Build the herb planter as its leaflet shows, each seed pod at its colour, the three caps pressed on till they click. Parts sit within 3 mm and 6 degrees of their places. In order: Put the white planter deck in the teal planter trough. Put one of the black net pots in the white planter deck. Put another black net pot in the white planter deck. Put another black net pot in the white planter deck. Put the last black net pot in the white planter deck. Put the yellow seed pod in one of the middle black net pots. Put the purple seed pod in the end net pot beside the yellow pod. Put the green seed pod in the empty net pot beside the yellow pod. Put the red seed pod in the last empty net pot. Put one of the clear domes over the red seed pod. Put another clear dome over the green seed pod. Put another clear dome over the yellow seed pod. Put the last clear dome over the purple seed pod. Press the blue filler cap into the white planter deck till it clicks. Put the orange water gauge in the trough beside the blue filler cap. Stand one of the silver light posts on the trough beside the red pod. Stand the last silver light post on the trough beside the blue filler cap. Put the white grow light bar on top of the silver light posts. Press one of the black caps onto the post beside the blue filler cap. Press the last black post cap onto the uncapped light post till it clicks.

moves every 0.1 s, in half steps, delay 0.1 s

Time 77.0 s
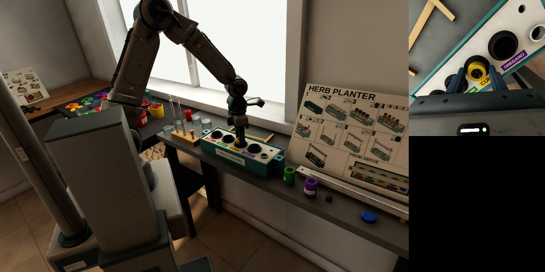C530 R514635460500600500514500401046e459509445

R512466483
R533468454
R555478430
R564488417
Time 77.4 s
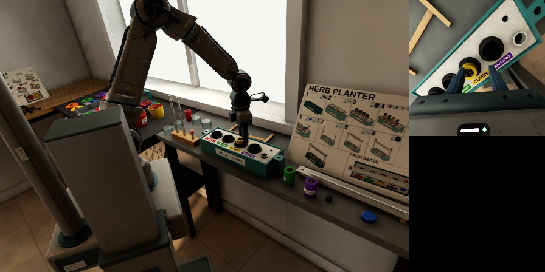C530 R520628452500600500514500401046e460506440

R563496413500500500503
R565500413
R565502413
R565504413
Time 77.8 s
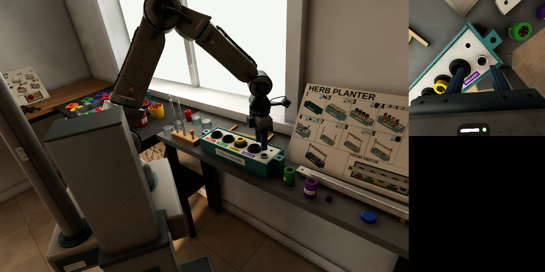C530 R534628434500600500514500401049e470509433

R565504413
R565506413
R565508413
R565510415500500498503
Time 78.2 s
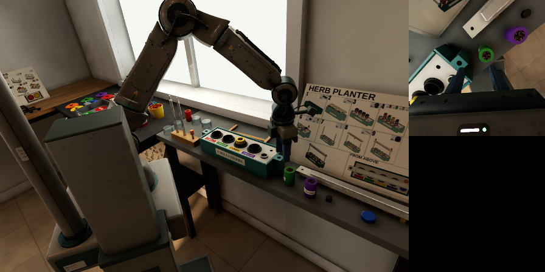C530 R548629415500600500514500401049e481514426

R562516417
R556524424
R544528441
R525530467
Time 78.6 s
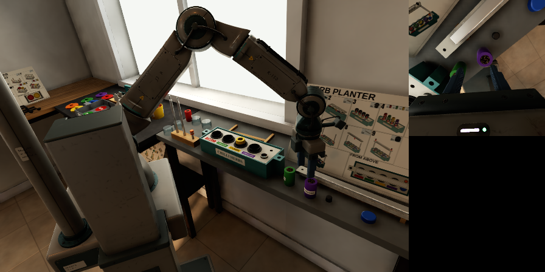C530 R559633401500600500514500401052e489520420

R509522487
R502510498
hold
hold
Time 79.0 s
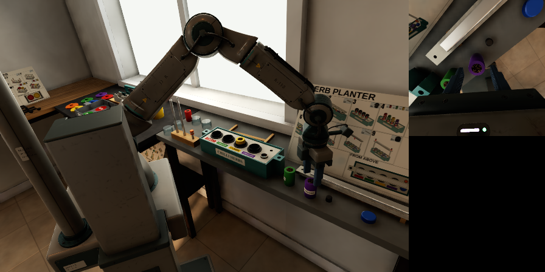C530 R561637398500600500514500401052e494524417

R500500500
R500504500
R500512500500500502500
R498518500
R498522500
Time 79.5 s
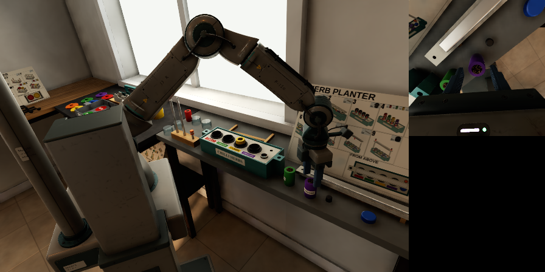C530 R561638398500600500514500401052e494525417

R500518500
R500514500
R500508500
hold
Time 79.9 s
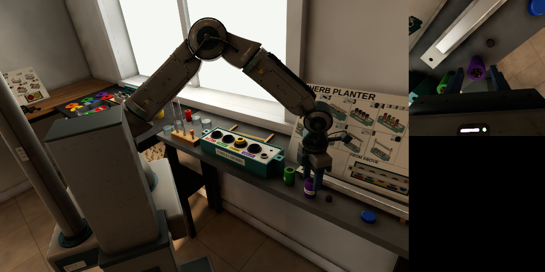C530 R561642398499600500514501401052e496527417

hold
R500500502500500500474
hold
R500500500
hold
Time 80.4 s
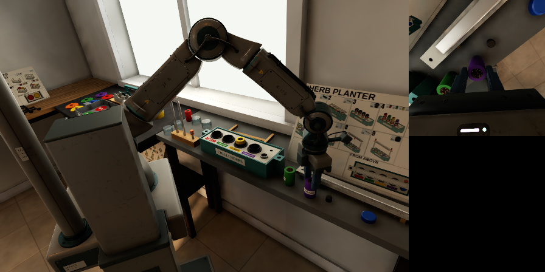C530 R561642398499600500514501401035e496527417

R500496500
R498482500
R496462502
R489436513
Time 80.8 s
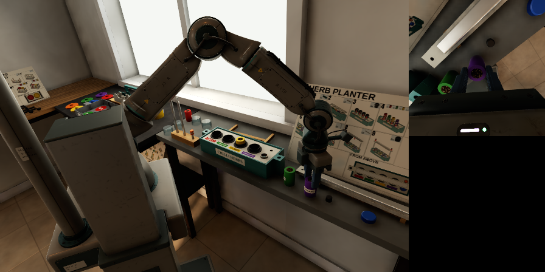C530 R561638398500600500514500401035e494525417

R483416526
R467416548
R455428565
R444446580
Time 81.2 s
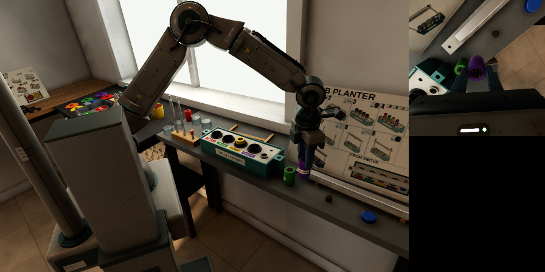C530 R556623405500600501514501401035e486517420

R441462587
R437478591
R435488593
R435494593
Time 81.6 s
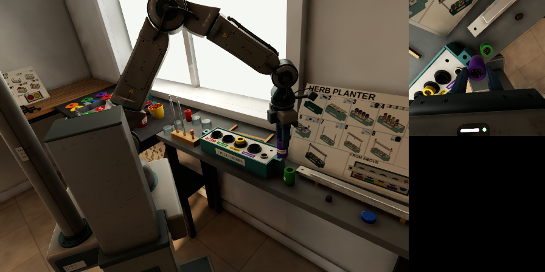C530 R543616424500600500514500401035e472508426

R437496593
R439502589
R444510578
R461518554
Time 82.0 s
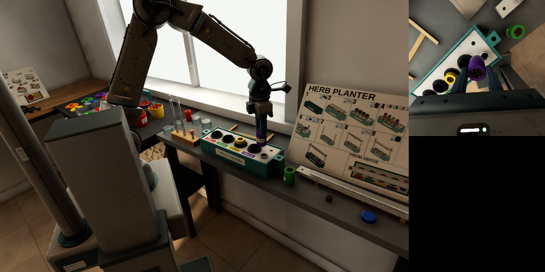C530 R530616443500600500514500401035e462504432

R479522530
R493516513
hold
hold
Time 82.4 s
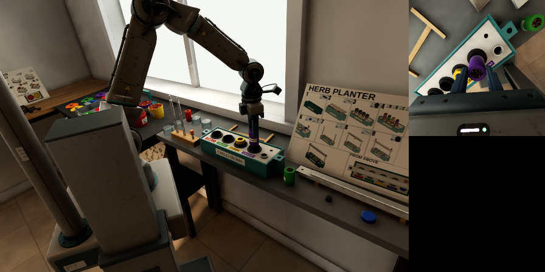C530 R526620449500600500514500401035e460504436

hold
R500508500
R500516500
R500520500
R502520500
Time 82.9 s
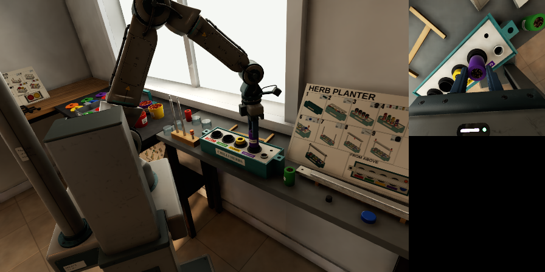C530 R526621449500600500514500401035e461505436

R500526500
R500534500
R500538500
R500538500
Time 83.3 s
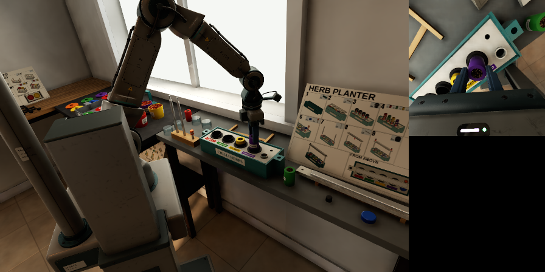C530 R526627449500600500514500401035e463507438

R500534500500500498500
R500524498
R500512500
R500504500
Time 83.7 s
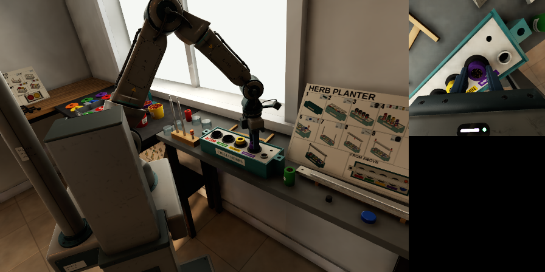C530 R526634449500600500514500401035e467510440

hold
hold
R500500500
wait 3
R500500500500500500511
hold
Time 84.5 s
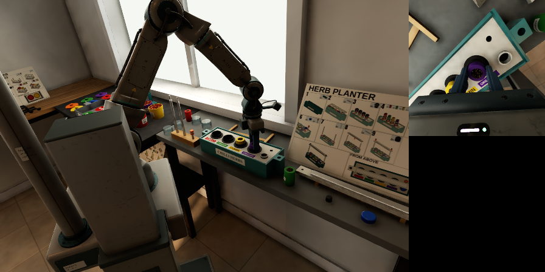C530 R526634449500600500514500401035e467510440

hold
hold
R500494500
R500480500
R507470489500506500500
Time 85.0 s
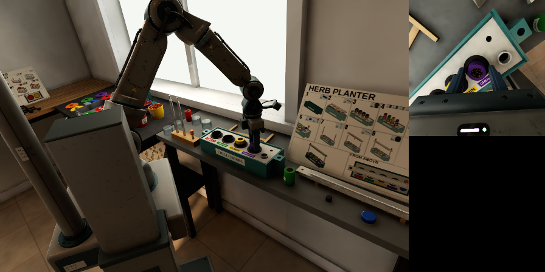C530 R526633449500600500514500401046e466509439

R526472461500518500500
R545480433500528500503
R556490418500532502500
R559498413500534500500
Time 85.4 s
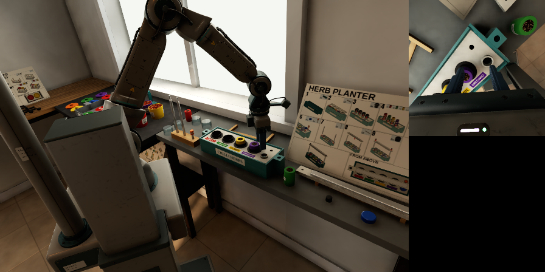C530 R533628439500600500499500400049e467509437

R561506411500534500500
R557512414500534500503
R552524422500534500500
R540530439500528500500
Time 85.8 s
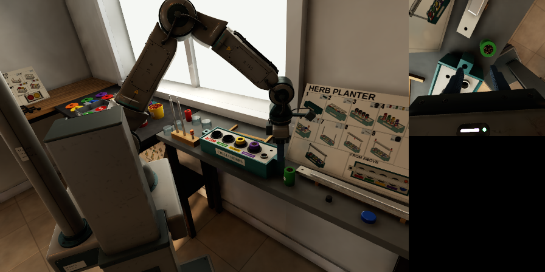C530 R545630421500600500474500403052e477513432

R522534465500518500500
R509528487500510498500
hold
R500504500
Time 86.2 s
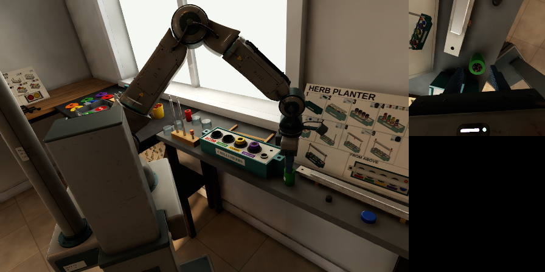C530 R549636414500600500463500407052e485519430

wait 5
R500500498
hold
hold
hold
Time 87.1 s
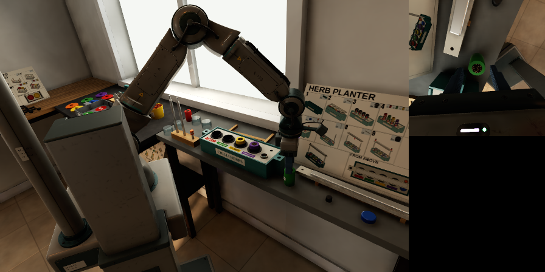C530 R549637414500600500463500407052e485519430

R500506500
R500514500
R500520500
R500522500
R500518500
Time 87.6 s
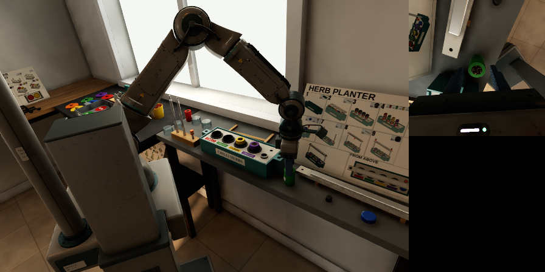C530 R549640414500600500463500407052e487521430

R500512502
hold
hold
R500500500500500500474
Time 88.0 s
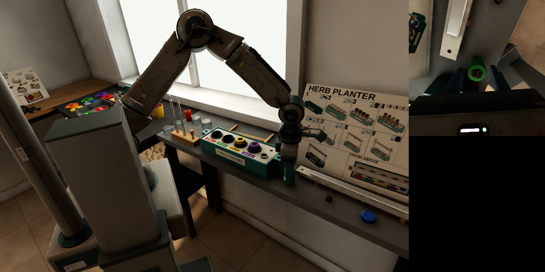C530 R549642414500600500463500407052e487522430

hold
hold
hold
R500496500
R498482500
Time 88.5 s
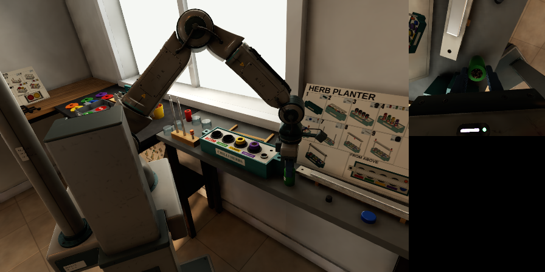C530 R549642414500600500463500407035e488522430

R498464500
R492438503
R483418508
R464414520
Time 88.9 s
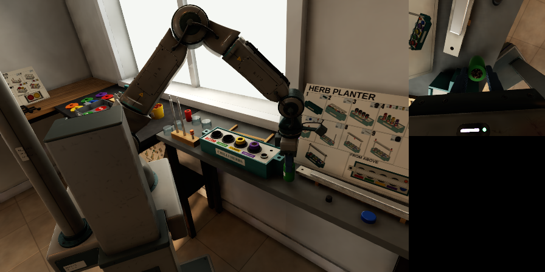C530 R549632415501600500463500407035e481515430

R443422530
R426444542
R414466547
R409484556
